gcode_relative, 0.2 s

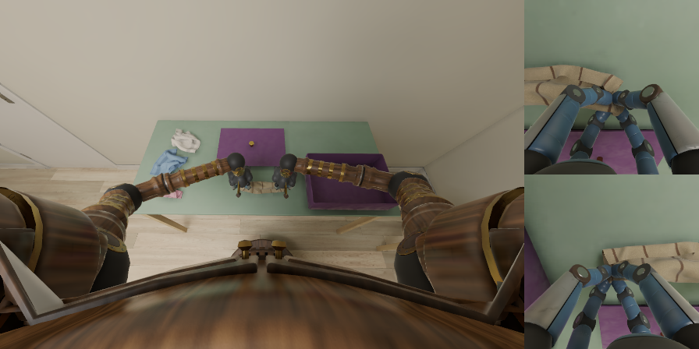R 523 -116 864, 11 0 -99, 71 70 7, 5, tips 0 -12 180, 12 -1 179, -1 13 180, -13 0 180. L 528 114 865, 11 0 -99, -70 71 -7, 6, tips 0 14 175, 13 1 173, -1 -12 173, -13 1 173. Base. Head 0 62. Camera 101 0 1786, 47 0 -89, 0 -100 0

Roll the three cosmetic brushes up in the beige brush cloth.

T1 G91 G1 X9.5 Y-0.8 Z7.8 A0.0 B-3.3 C0.0 S0.0
T2 G91 G1 X9.4 Y1.1 Z8.4 A0.0 B-3.3 C0.0 S0.5
